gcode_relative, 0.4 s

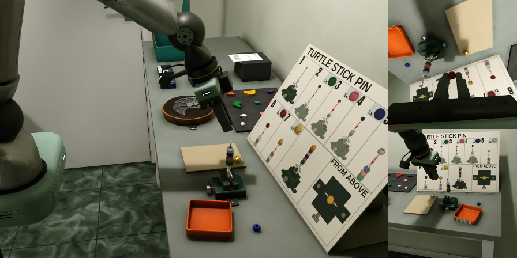R 563 -124 1024, 38 -11 -92, 27 96 0, 15. Camera 375 -838 1436, 14 85 -50, 99 -16 0

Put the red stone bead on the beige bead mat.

G91 G1 X2.0 Y32.3 Z-70.6 A0.2 B0.2 C5.0 S12.8
